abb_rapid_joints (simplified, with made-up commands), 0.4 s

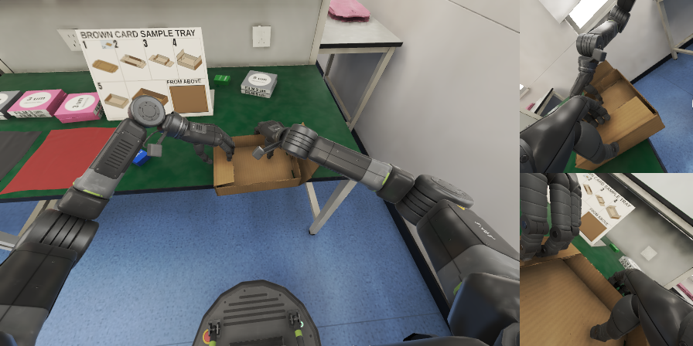R joints 63 33 -67 97 24 -53 48, 617 -75 32, 28 10 -95, 89 33 30, 75, tips 14 1 125, 21 91 125, 4 92 125, -13 87 122, -28 89 109. L joints 59 26 -39 84 86 -80 -50, 536 72 69, 2 -18 -98, -5 98 -18, 43, tips 15 -18 125, 21 -76 126, 4 -76 125, -12 -76 122, -27 -78 109. Torso joints 188. Base. Head -6 46. Camera 148 -8 529, 57 -7 -82, -10 -99 2
T_ROB_R: MoveAbsJ [63.5,33.0,-67.0,96.8,24.0,-52.7,47.7], v10, fine, tool0;
T_ROB_R: g_MoveTo 75.4;
T_ROB_R: Set_thumb [13.6,1.3,124.9];
T_ROB_R: Set_index [20.7,91.5,125.3];
T_ROB_R: Set_middle [4.1,91.9,125.4];
T_ROB_R: Set_ring [-12.8,86.8,121.5];
T_ROB_R: Set_little [-27.6,88.9,108.8];
T_ROB_L: MoveAbsJ [58.9,26.3,-39.2,84.0,85.7,-79.7,-50.1], v10, fine, tool0;
T_ROB_L: g_MoveTo 42.9;
T_ROB_L: Set_thumb [15.2,-17.8,124.6];
T_ROB_L: Set_index [20.8,-75.9,126.0];
T_ROB_L: Set_middle [4.2,-75.6,125.0];
T_ROB_L: Set_ring [-12.1,-76.3,121.9];
T_ROB_L: Set_little [-27.2,-78.1,109.2];
Set_torso [187.5];
Set_base [0.0,0.0,0.0];
Set_head [-5.8,45.9];

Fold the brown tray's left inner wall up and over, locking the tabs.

T_ROB_R: MoveAbsJ [62.2,33.0,-67.1,96.4,22.0,-51.5,48.5], v20, fine, tool0;
T_ROB_R: g_MoveTo 77.8;
T_ROB_R: Set_thumb [14.6,-0.7,124.8];
T_ROB_R: Set_index [20.7,91.2,126.2];
T_ROB_R: Set_middle [4.1,91.6,125.4];
T_ROB_R: Set_ring [-13.0,87.2,121.5];
T_ROB_R: Set_little [-27.6,89.7,108.6];
T_ROB_L: MoveAbsJ [59.7,25.7,-40.7,83.0,84.1,-80.5,-49.4], v30, fine, tool0;
T_ROB_L: g_MoveTo 41.2;
T_ROB_L: Set_thumb [15.4,-18.3,124.1];
T_ROB_L: Set_index [20.9,-74.0,124.8];
T_ROB_L: Set_middle [4.2,-74.9,125.0];
T_ROB_L: Set_little [-27.2,-77.3,109.3];
Set_base [-0.1,0.0,0.0];
Set_head [-5.9,45.9];
